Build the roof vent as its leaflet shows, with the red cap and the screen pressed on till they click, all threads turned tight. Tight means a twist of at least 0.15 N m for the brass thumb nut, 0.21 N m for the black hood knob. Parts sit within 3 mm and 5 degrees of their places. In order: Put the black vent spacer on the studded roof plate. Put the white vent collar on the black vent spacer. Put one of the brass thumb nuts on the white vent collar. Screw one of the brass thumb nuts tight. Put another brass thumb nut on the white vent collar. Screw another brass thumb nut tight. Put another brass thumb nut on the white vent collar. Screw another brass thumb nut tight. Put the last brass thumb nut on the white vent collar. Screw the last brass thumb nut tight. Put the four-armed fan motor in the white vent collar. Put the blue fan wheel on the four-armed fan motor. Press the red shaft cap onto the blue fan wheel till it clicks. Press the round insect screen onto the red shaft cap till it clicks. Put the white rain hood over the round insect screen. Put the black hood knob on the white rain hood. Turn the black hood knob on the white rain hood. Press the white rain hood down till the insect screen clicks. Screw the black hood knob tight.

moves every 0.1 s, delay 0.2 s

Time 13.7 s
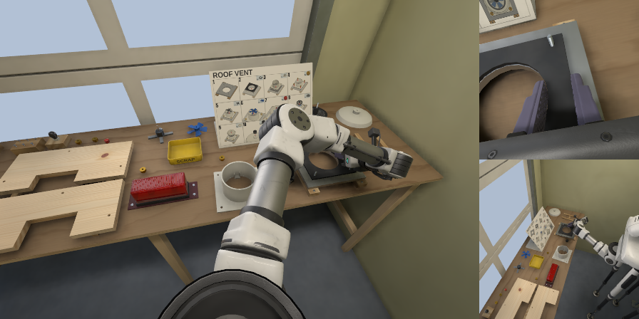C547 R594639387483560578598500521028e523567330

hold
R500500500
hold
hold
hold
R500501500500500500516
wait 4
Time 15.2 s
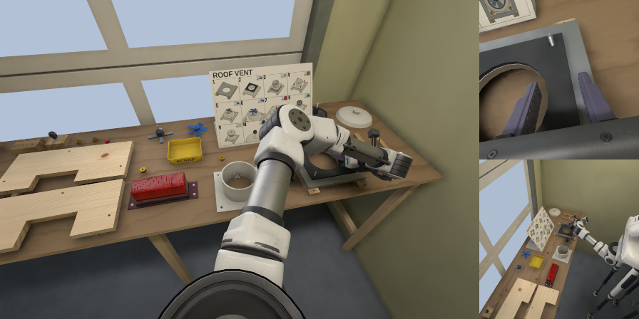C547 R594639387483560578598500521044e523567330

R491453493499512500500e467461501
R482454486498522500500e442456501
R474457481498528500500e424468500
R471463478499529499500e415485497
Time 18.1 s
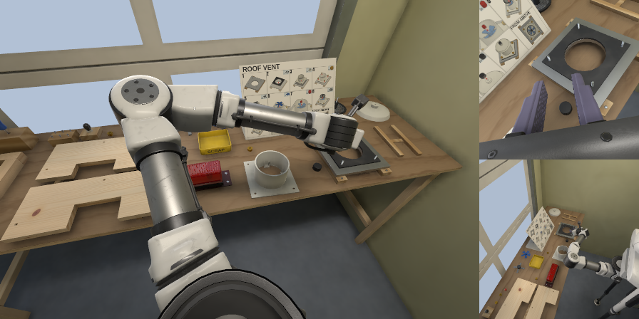C547 R572598369542558570586500449030e459548321

hold
hold
hold
R489506499500493500500
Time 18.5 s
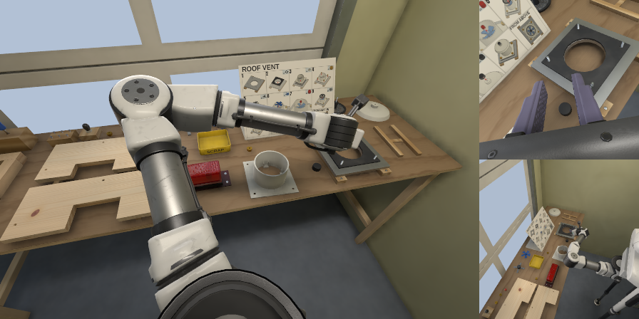C547 R572599369542558570586500449030e459548321

R478511497500486500500
R471515496500480500500
R469516497500477500500
R468516496500475500500
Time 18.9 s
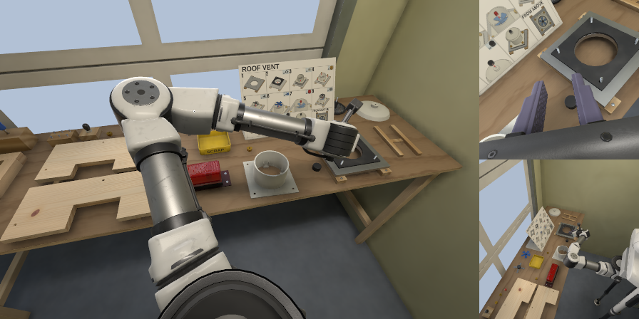C547 R564602368529558576594500465030e460549321

R467516495500475501500
R466517494500475501500
R466518494500476501500
R471516495500484500500e502505502
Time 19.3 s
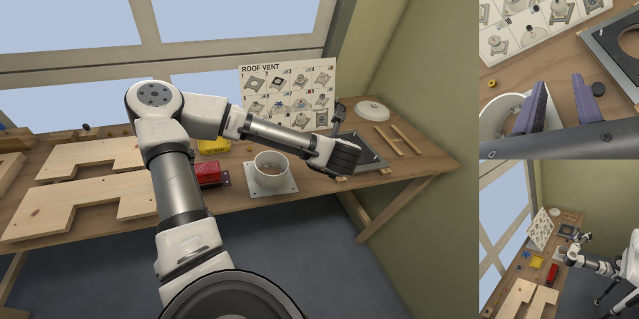C547 R550609366500558582600500500030e464552324

R478512496500492500500
R487506498
R496503499
hold
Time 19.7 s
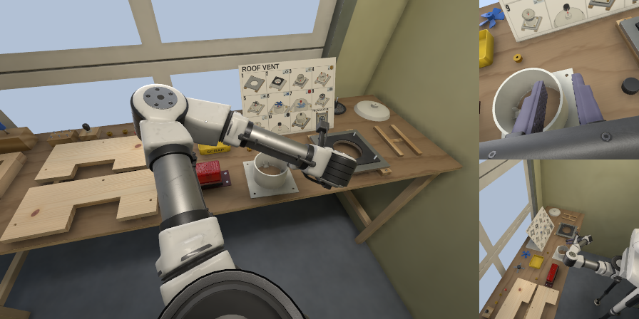C547 R541614364488557581599500515030e463553324

hold
R498513508
R496526516500499500500
R496532518
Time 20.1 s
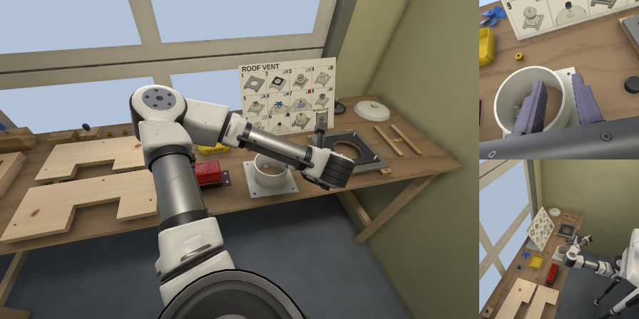C547 R541616366487557581599500515030e463555324

R497530515500499500500
R498525508
R499520502
R500512500
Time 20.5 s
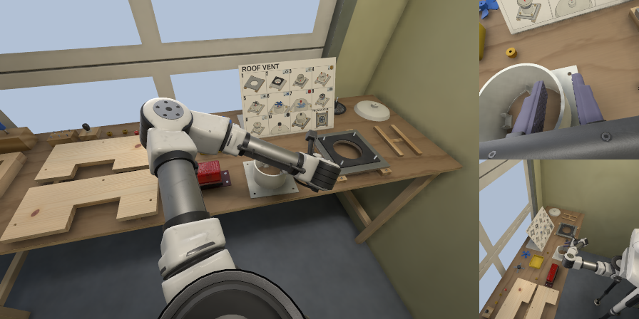C547 R539629372486557581599500517030e463562326

hold
hold
R500500500500500500470
hold
hold
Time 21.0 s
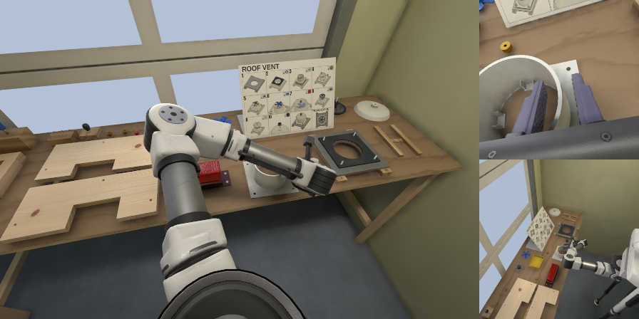C547 R539632372486557581599500517030e464564327

hold
hold
hold
hold
hold
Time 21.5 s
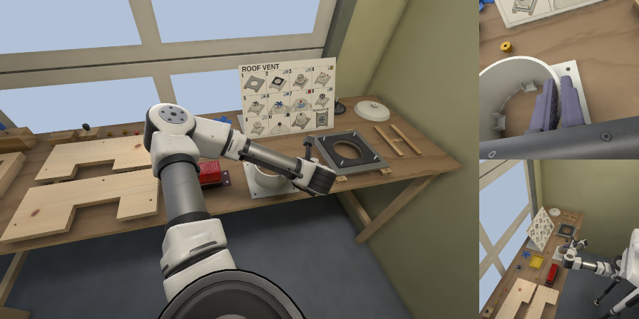C547 R539632372486557581599499517007e464564327

R505483498500504501500
R513466496500509501500e497475494
R530460490500516500500e500471494
R546466484500522500500
R555472481500525500500
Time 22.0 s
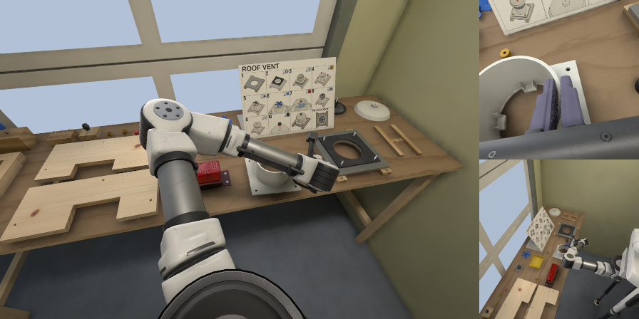C547 R543623370493558582600500508007e463557325

R557474480500527500500
R558475479501528500500
R558475479501528500500e513486500
R557476479500526500500e516487501
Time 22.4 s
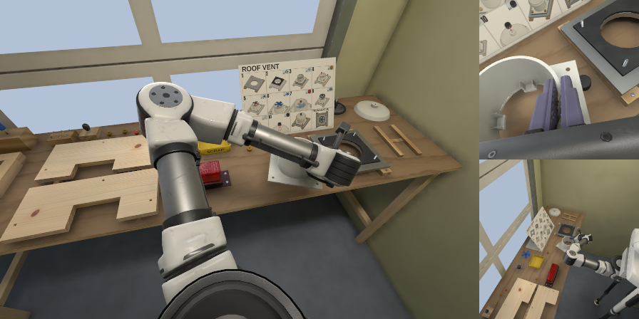C547 R566611362524558578596500471007e467551325

R555476478500524500500e515504506
R546479482500519500500e515512508
R534485487500513500500
R518491493501507500500
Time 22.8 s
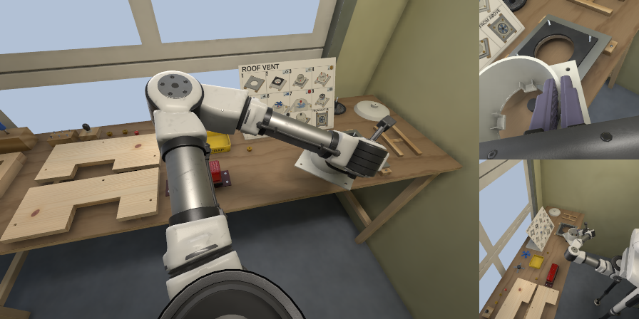C547 R590602353550558564579500439007e473551327

R506496497
hold
hold
hold
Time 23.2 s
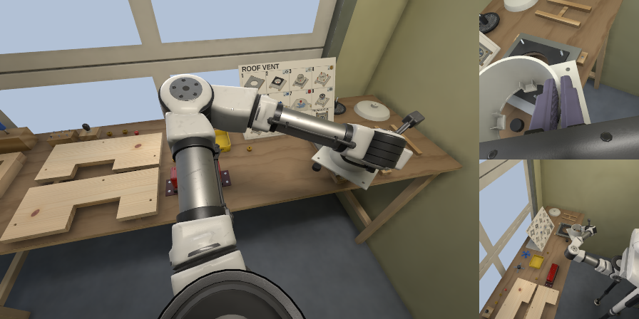C547 R597598351556557560573500432007e476551328

B503503500
B509510500
B516518500
B523525500
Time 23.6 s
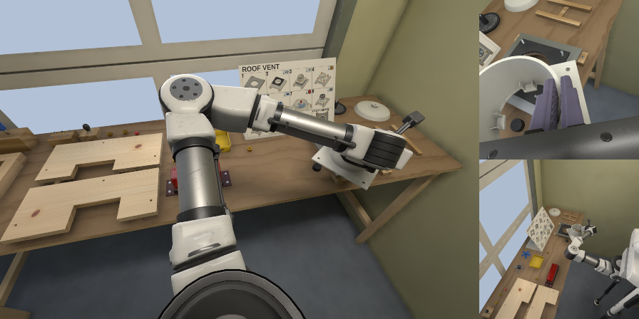C547 R596599351556558560573500432007e475551328

B528531500
B531536500
B534539500
B536540500
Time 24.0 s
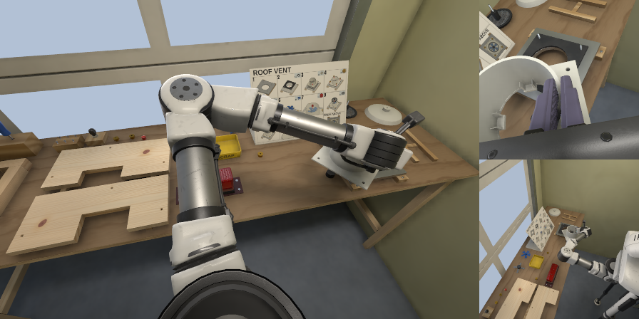C547 R596599351556558560573500432007e475551327

B536540500
B535539500
B532536500
B529532500
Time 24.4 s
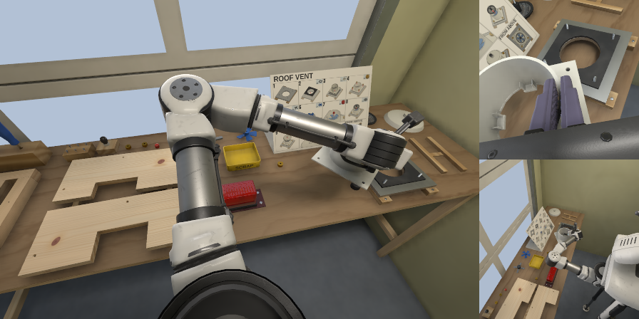C547 R597599351556558560573500432007e476551327

B524527500
B518521499
B512514500
hold
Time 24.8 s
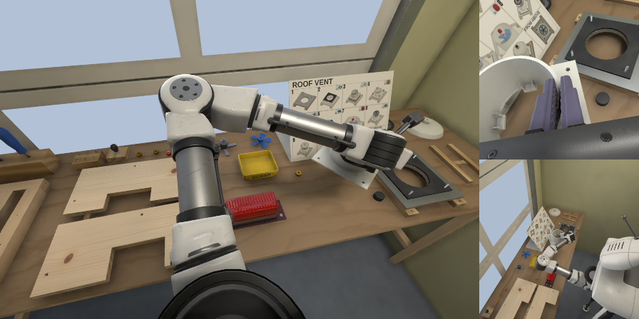C547 R597599351556558560573500432007e476550327

hold
hold
hold
hold
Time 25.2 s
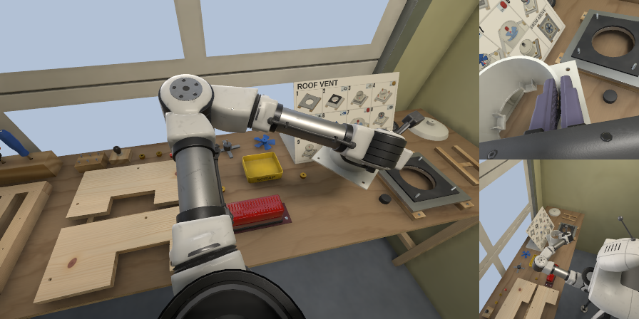C547 R596599351556558560573500432007e475551328

hold
hold
R515504501500505500500
R532509503500511500500
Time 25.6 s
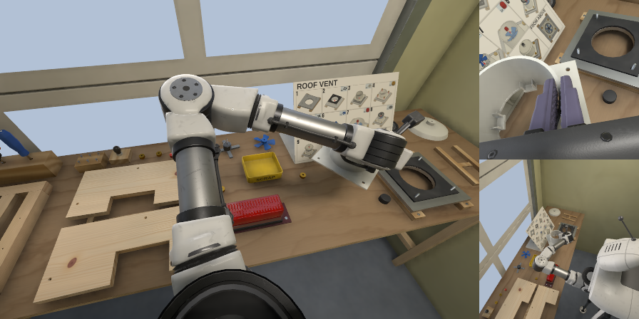C547 R597599351556558560573500432007e476551328

R546515504500517500500
R554517504501521500500
R557517504501524500500
R557517504500524501500
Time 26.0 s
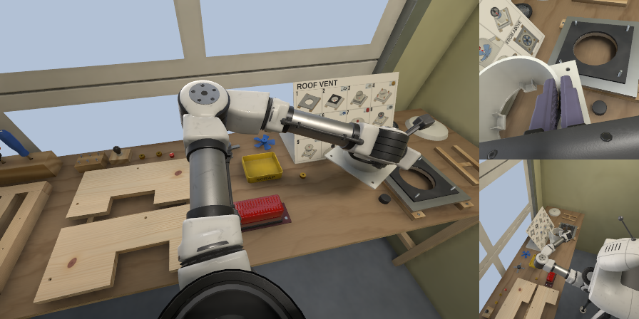C547 R614604353568558546556500417007e486556331

R555517504500522500500
R551515504501519500500
R538510505502512499500
R525505504e525504498
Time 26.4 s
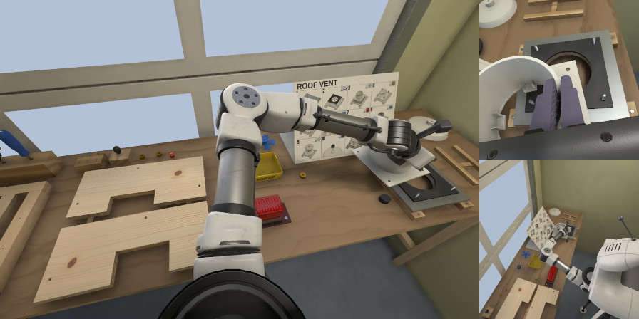C547 R637612354579558521527499404007e504557332

R512503503501501500500
R506500501
hold
hold
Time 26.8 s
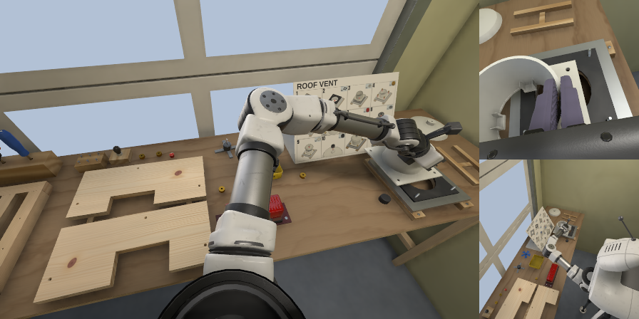C547 R645614356580558518522500403007e511559331

hold
R510500493
R522502487500501500500
R529503482
R528503484500501500500
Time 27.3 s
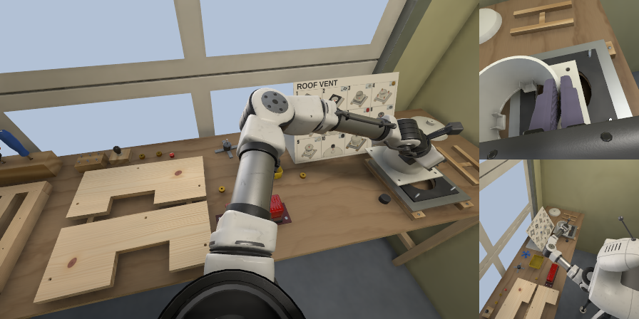C547 R648614354580558518522500402007e516560331

R523505486
R516508490e517505496
R508506495e510500497
hold
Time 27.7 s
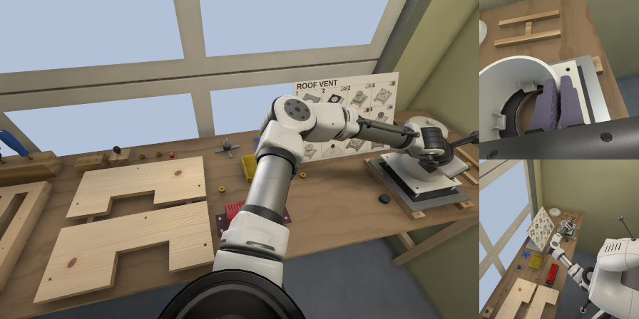C547 R658616347580558517521499402006e525563329

hold
hold
hold
R500501500
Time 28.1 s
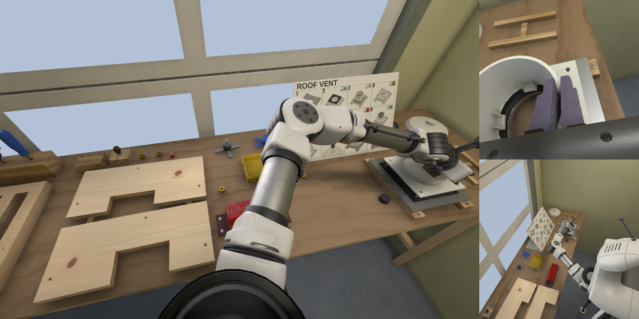C547 R660617347580558517521499402007e526562328

R500502500
R500503500
R500504500
R500505500
R500505500
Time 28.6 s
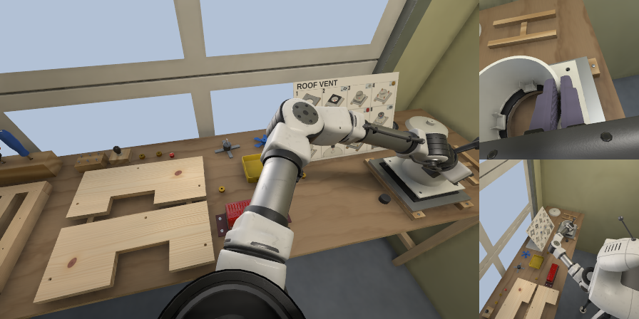C547 R660619347580558517521499402007e526563328

R500504500
R500504500
R500504500
R500505500
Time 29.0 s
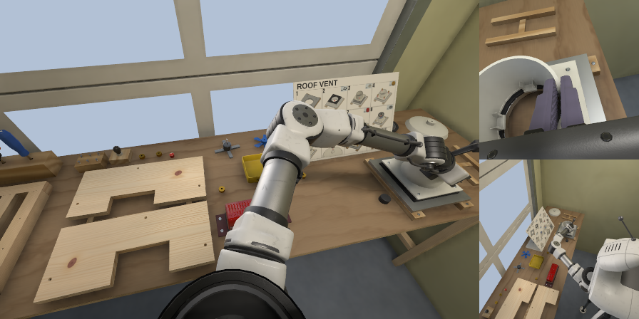C547 R660621347580558517521499402007e526564329

R500505500
R500504500
R500503500
hold
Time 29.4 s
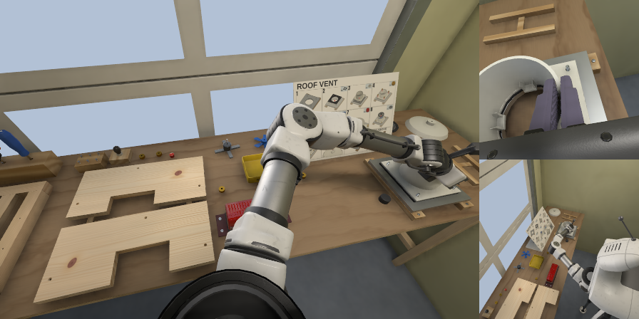C547 R660623347580558517521499402007e526566329

hold
R500500500
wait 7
R500500500500500500520
hold
hold
hold
hold
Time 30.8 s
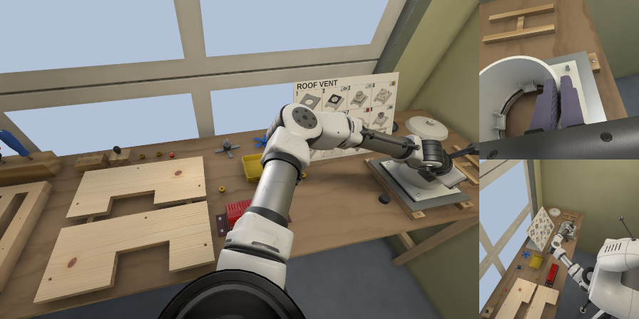C547 R660623346580558517521499402015e526566329

hold
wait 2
R499483501499500501500
R494467502497499501518
R474468505493495501500
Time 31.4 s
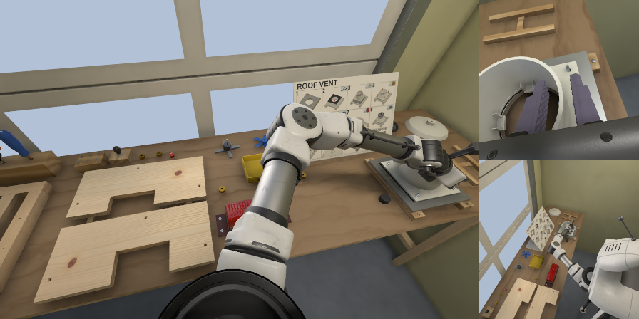C547 R660622346580558517521499402027e526564329

R453482508489492502500e458480507
R441494511486490503500e449484507
R437502510486490504500e447489505
R436506510486489504500e446492502
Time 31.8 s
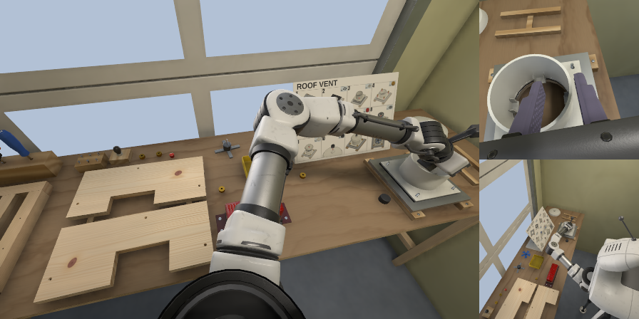C547 R646611349577561516529488405045e511556331

R436506511486489503500e447493499
R436506511486488504500e447495496
R436506511485487504500e448496493
R436506510485487504500e450497490
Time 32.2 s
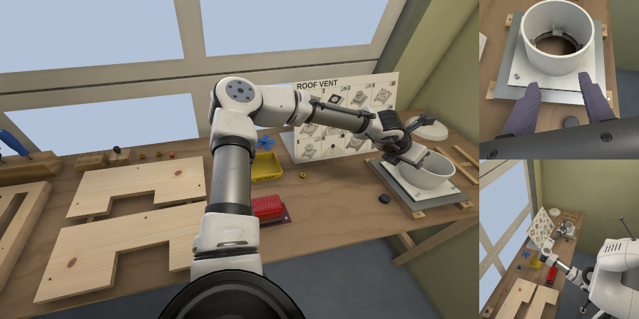C547 R619613353572568515545472415045e488552330

R435506511485486504500e451498487
R435506511485485505500e453498485
R436505511485485505500e456498483
R436505510486484505500e457497480
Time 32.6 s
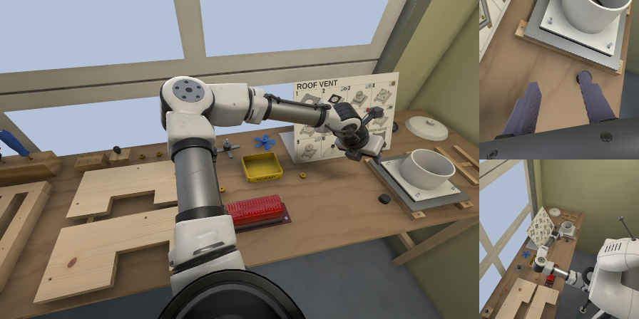C547 R592615358565575513562458433045e467551325

R435506511486483505500e460496478
R435505511486483505500e464497478
R436505511487483505500e467496477
R437505511487482505500e471495477
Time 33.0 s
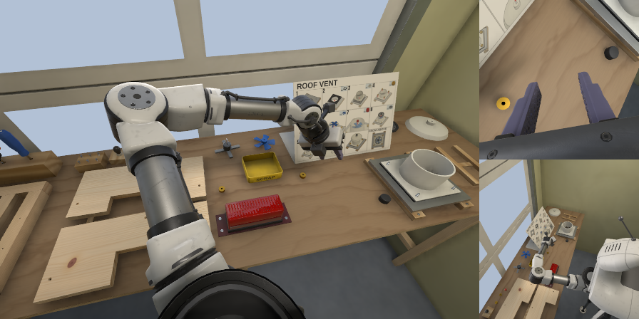C547 R565617362557582512578452460045e450550316

R436505511487482505500e473497477
R436505511488482506500e472506478
R436505511489481506500e475506479
R436505511489481506500e480499479
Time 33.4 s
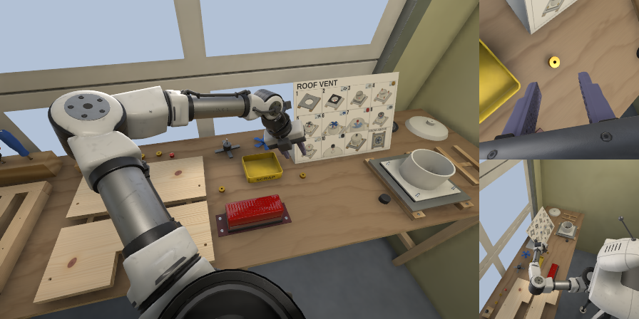C547 R537619366548587509588453491045e438550306

R436505511490481506500e485493480
R436505511490480506500e486497482
R436505510491480506500e485505484
R436505510491481506500e487505486
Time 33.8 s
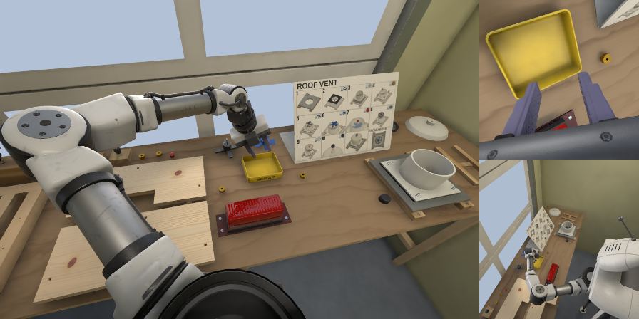C547 R507621371537593508589462527045e430549298

R436505511492481506500e492499489
R436505511493480506500e495496491
R436504511493480507500e497496493
R436504511494481507500e498497495
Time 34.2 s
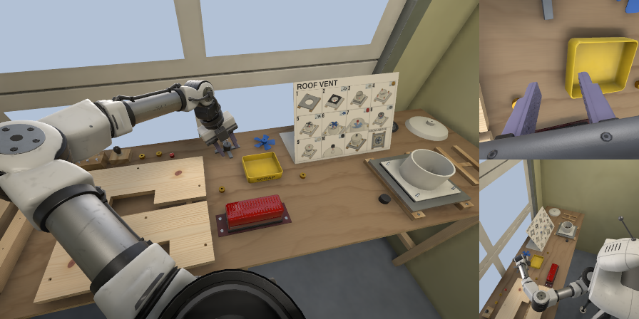C547 R483623375529596505581473552045e426550292

R436504511495481506500e499498498
R436504511495481506500
R436504510496482506500e501502503
R436505510496483506500e503504506
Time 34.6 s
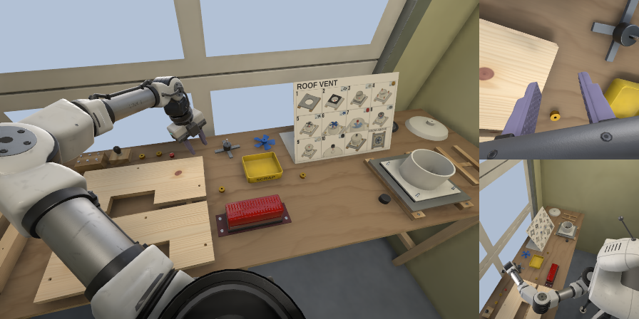C547 R455625379519598504564485575045e425550291

R436504511497483507500e504507510
R437504511497483506500e505511512
R437506511498484506500e506515514
R439512511498484506500e509522520
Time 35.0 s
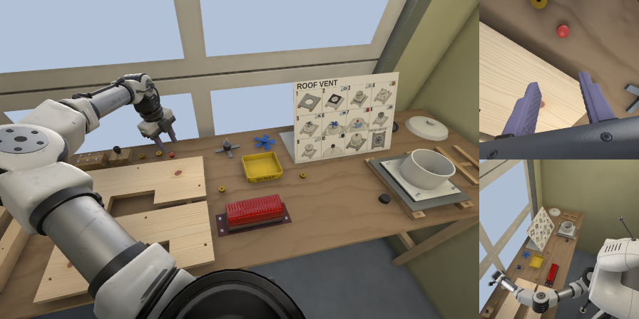C547 R428627383510600502543494590045e427553295

R445520510498484506500e512527522
R464528507499488505500
R483530504500493504500
R495520502500497502500
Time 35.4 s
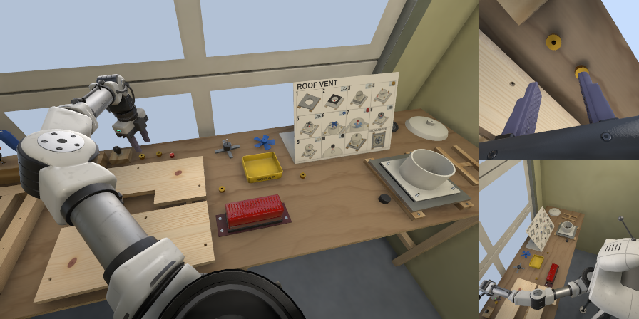C547 R403634387502600500520500598045e431563303

R499508500
hold
R501500500
hold
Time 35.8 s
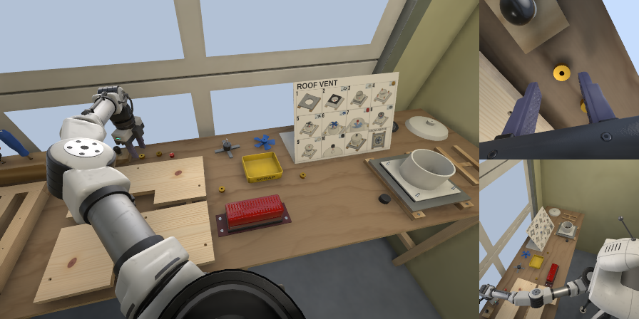C547 R401640387500600499517500599045e431566304

hold
R500509503
R499518504
R499520503
R499516501
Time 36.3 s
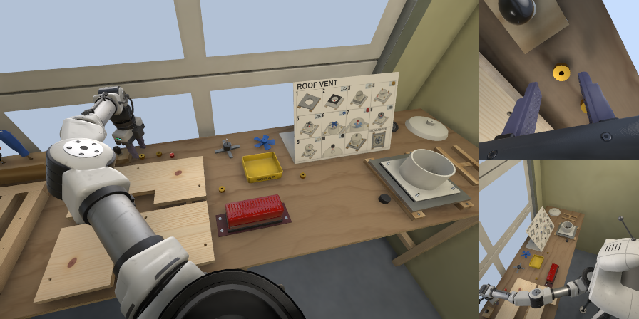C547 R401642388500600500517500599045e432569306

R499508501
R500503500
hold
R500500500500500500469
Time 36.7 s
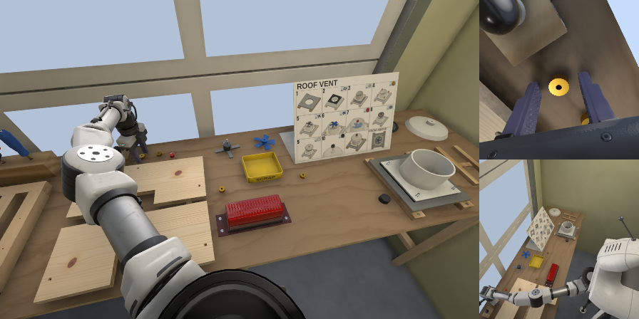C547 R401647389500600500517500599045e432572306

hold
hold
hold
hold
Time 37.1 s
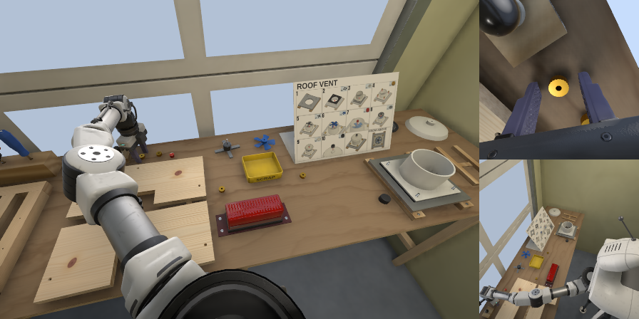C547 R401648389500600500517500599033e432572306

hold
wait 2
R506482498502498500490e492480489
R514464496504496499500e486463478
R526453493508493498500
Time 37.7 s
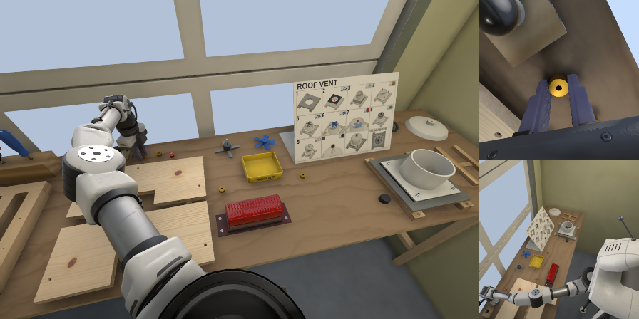C547 R401647389500600500517500599021e431570305

R540456491511490496500
R551468490513488495500e484457458
R559481490513487494500e485475461
R564490490513488493500e483495465
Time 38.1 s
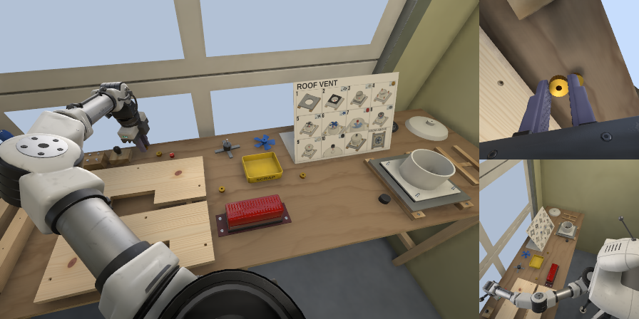C547 R414629386502599513505487599021e424550289

R565494491513488492500e483506470
R565495491514488491500e488503476
R565496491514488491500e491505482
R565495491513489491500e495502489
